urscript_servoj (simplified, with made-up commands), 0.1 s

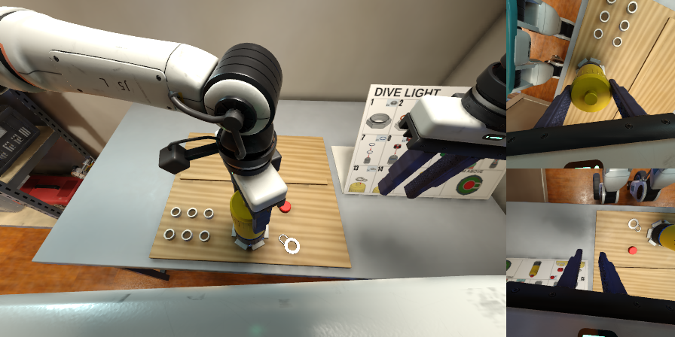R joints 99 70 -78 136 -73 102 79, 301 -264 1025, 0 0 -100, 19 98 0, 34. L joints 99 14 -92 118 -82 86 -141, 300 -1 962, 0 0 -100, 91 42 0, 75. Torso joints 366. Base. Head -2 55. Camera 142 -3 1324, 57 -2 -82, -4 -100 0
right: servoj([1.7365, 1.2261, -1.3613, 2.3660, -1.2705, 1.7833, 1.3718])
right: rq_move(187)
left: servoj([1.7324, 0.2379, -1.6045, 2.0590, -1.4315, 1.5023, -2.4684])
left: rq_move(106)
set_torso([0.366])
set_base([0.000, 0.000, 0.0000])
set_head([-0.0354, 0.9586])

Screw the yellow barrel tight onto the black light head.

left: servoj([1.7319, 0.2379, -1.6041, 2.0590, -1.4318, 1.5028, -2.4769])
left: rq_move(86)
set_base([0.000, 0.000, 0.0001])
set_head([-0.0330, 0.9583])
